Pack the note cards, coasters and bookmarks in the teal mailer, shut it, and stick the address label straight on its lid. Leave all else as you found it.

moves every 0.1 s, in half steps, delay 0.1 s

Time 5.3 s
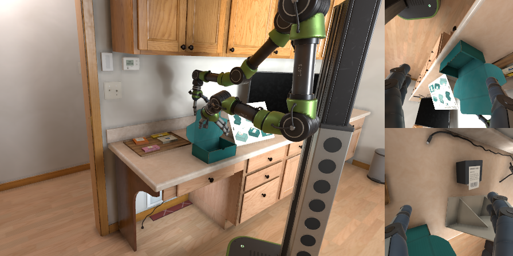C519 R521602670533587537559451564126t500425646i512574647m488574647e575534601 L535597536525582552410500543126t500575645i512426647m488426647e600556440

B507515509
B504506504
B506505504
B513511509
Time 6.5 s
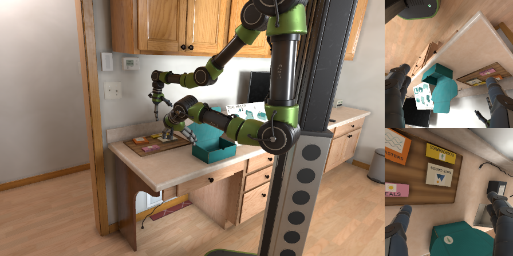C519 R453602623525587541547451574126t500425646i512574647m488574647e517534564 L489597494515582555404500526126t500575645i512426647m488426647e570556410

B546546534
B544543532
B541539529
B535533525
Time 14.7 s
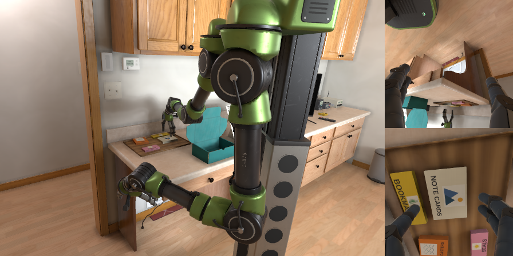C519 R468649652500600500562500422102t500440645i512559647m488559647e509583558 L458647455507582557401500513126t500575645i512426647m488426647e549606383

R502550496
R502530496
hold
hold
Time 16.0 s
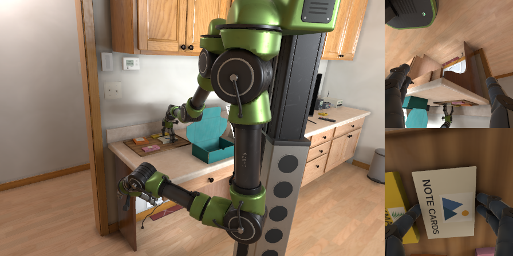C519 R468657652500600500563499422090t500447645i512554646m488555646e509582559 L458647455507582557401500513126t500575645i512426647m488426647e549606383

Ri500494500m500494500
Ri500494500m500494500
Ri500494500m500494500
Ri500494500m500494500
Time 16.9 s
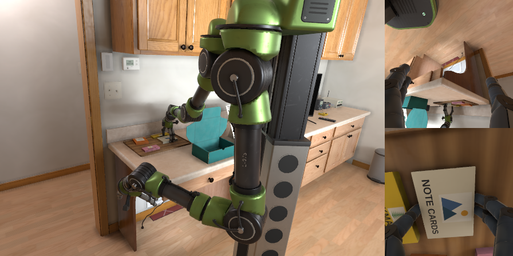C519 R468657652500600499563499422085t500446645i512549646m488548646e509582559 L458647455507582557401500513126t500575645i512426647m488426647e549606383

Rt500520499i500483499m500484499
hold
R503496499i500483499m500483499
R503490499
R503476499
R501454498
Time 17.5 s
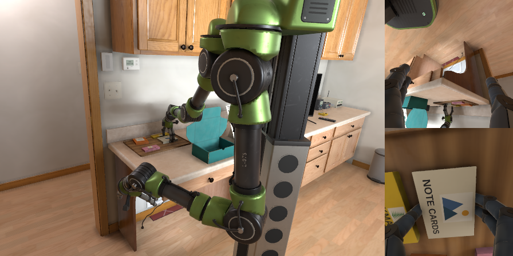C519 R468657652500600499563499422082t500448645i512548647m488548647e509582559 L458647455507582557401500513126t500575645i512426647m488426647e549606383

R516426490507492490500
R543398472519478469500
R568378455529464449500
R584368445534456439500
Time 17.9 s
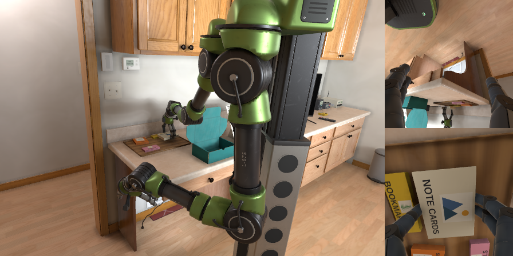C519 R471645650509599506568498427082t500448645i512548647m488548647e511589551 L458647455507582557401500513126t500575645i512426647m488426647e549606383

R590364441533452432500
R593364445529450430500
R594364448524448427500
R594364452520444425500
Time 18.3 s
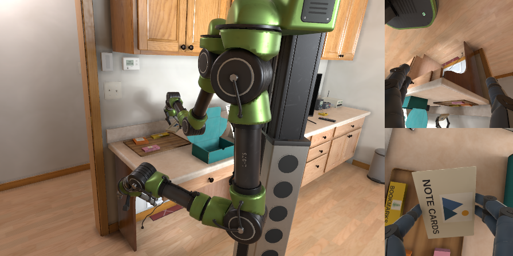C519 R486623642539587531582482446082t500448645i512548647m488548647e513597538 L458647455507582557401500513126t500575645i512426647m488426647e549606383

R597366456516438421500
R597366460511434417500
R599370465506430414500
R598376472504428413500
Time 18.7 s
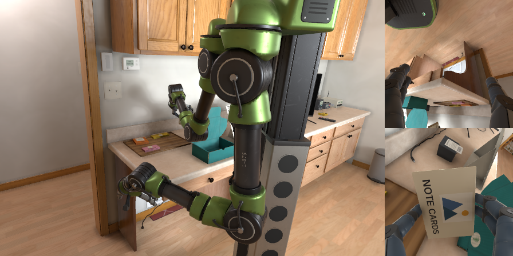C519 R502601635557561555582449472082t500448645i512548647m488548647e517601530 L458647455507582557401500513126t500575645i512426647m488426647e549606383

R597386478502426412500
R595394482500426413500
R594404485498426412500
R591414486497430414500
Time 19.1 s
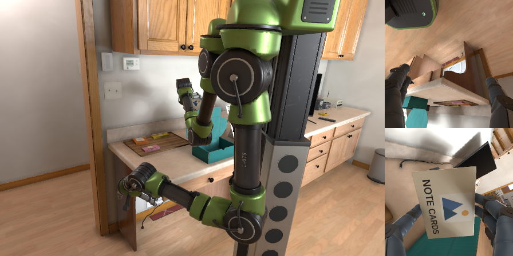C519 R518581632551533580553415501082t500448645i512548647m488547647e522603525 L458647455507582557401500513126t500575645i512426647m488426647e549606383

R591428486492432414500
R589438485488434414500
R590452483483438412500
R588464478478440412500
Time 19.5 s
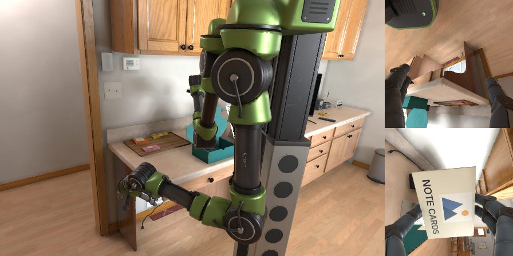C519 R532569631528518594503402518082t500448645i512548647m488547647e528604522 L458647455507582557401500513126t500575645i512426647m488426647e549606383

R586480473472444411500
R582496464463446411500
R575516454456446412500
R568536446448448415500
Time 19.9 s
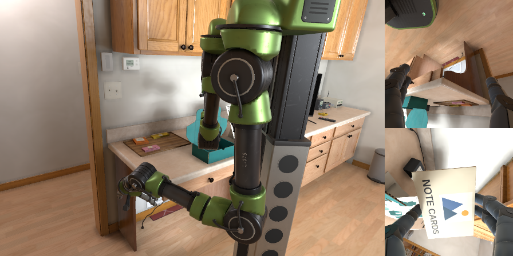C519 R545567626506526596449418525082t500448645i512548647m488547647e532604522 L458647455507582557401500513126t500575645i512426647m488426647e549606383

R558550444445452425500
R542554449449462440500
R528552456455468454500
R520550459460472463500
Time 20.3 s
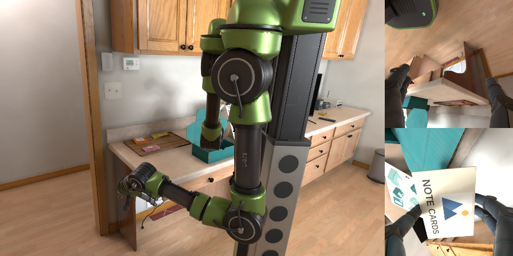C519 R554575618498553585415454526082t500448645i512548647m488547647e534605521 L458647455507582557401500513126t500575645i512426647m488426647e549606383

R517552459461474466500
R513556460462472468500
R508560460462470468500
R506562461463470471500
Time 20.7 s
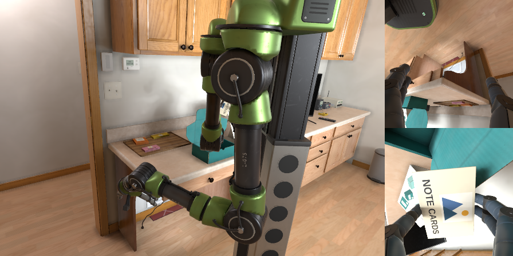C519 R556585611497571571405477519082t500448645i512548647m488547647e534605517 L458647455507582557401500513126t500575645i512426647m488426647e549606383

R505566462462468473500
R503568466463466476500
R501570470464464478500
R499572471463464480500
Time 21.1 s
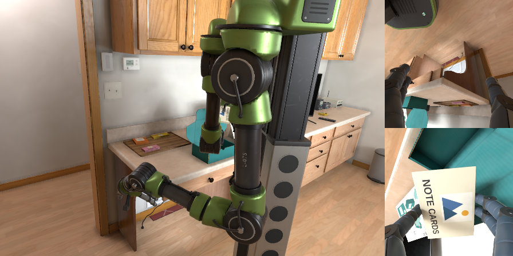C519 R557596605497585553400494504082t500448645i512548647m488547647e533606512 L458647455507582557401500513126t500575645i512426647m488426647e549606383

R494572475465462481500
R491574482464460483500
R487574489465458485500
R486574493466458488500
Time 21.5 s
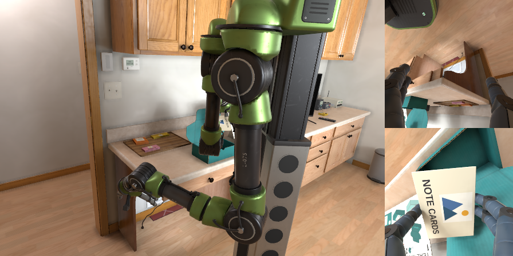C519 R556609601497594534402504482082t500448645i512548647m488547647e532607509 L458647455507582557401500513126t500575645i512426647m488426647e549606383

R481574498466456488500
R477574502468454489500
R473574509469454490500
R472574513470454492500
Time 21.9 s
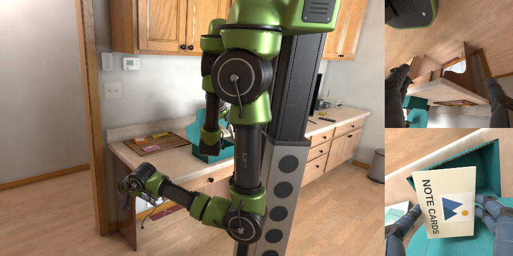C519 R552622600498599513410504457082t500448645i512548647m488547647e532607509 L458647455507582557401500513126t500575645i512426647m488426647e549606383

R474560512477462493500
R484536506485476495500
R492514503
hold
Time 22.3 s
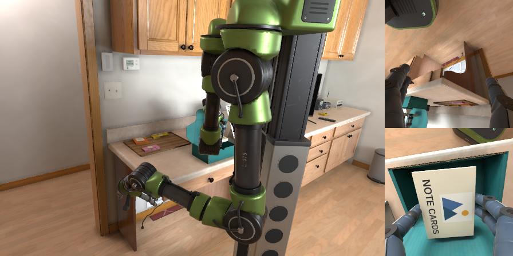C519 R548631602500600500420500440082t500448645i512548647m488547647e531606511 L458647455507582557401500513126t500575645i512426647m488426647e549606383

hold
R504498497501500503500
hold
hold
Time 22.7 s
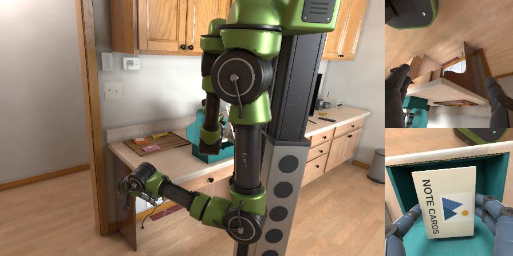C519 R548631602500600500421500439082t500448645i512548647m488547647e532606511 L458647455507582557401500513126t500575645i512426647m488426647e549606383

R501498498
R501502498
R499530497
R499560497501498498500
R499584497
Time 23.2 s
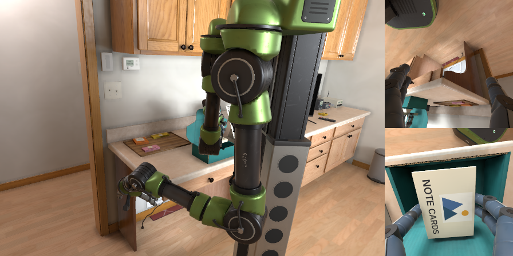C519 R548634602500600500421500439082t500448645i512548647m488547647e531607509 L458647455507582557401500513126t500575645i512426647m488426647e549606383

R501592498
R502592496500500500500
R501586498
R501570498
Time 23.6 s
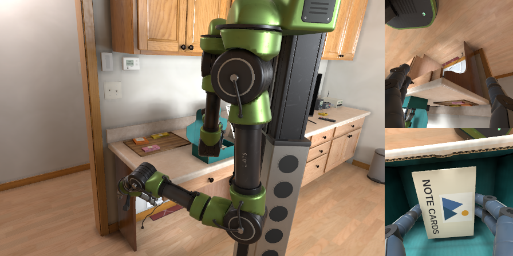C519 R548647602500600500421500438082t500448645i512548647m488547647e531607506 L458647455507582557401500513126t500575645i512426647m488426647e549606383

R501552498
R501528498
R502512496
hold
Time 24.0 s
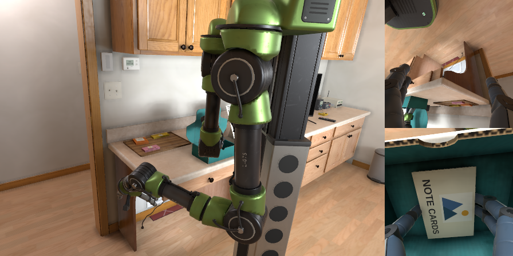C519 R548657602500600500421500438082t500448645i512548647m488547646e531607505 L458647455507582557401500513126t500575645i512426647m488426647e549606383

hold
R501502498t500514500i500488499m500488499
Rt500505500i500496500m500496500
Rt500499500i500501500m500501500
Rt500498500i500502500m500502500
Rt500497500i500504500m500504500
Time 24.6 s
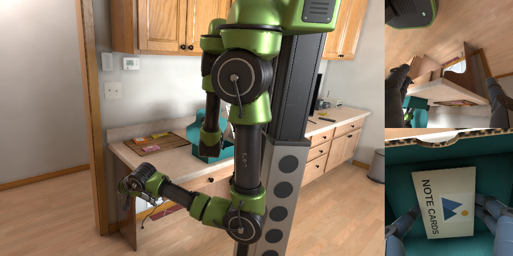C519 R548657602500600500421500439085t500446645i512548646m488548646e531607505 L458647455507582557401500513126t500575645i512426647m488426647e549606383

Rt500497500i500505500m500505500
Rt500495500i500509500m500510500
Rt500498500i500510500m500510500
Ri500509500m500509500
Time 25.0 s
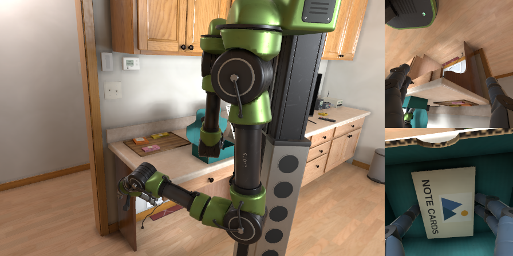C519 R548657602500600500421500438097t500441645i512555646m488556646e531607505 L458647455507582557401500513126t500575645i512426647m488426647e549606383

Rm500506500
R501500498t500501500
Ri500501500m500502500
R501498498i500498500m500501500
R501488498i500496500m500499500
R501472498
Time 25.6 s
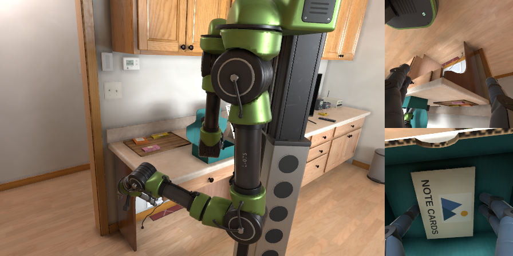C519 R548658602500600500421500438101t500442645i512560646m488560647e531607505 L458647455507582557401500513126t500575645i512426647m488426647e549606383

R502440501m500497500
R502410501m500497500
R500390500
R498380495502500501500
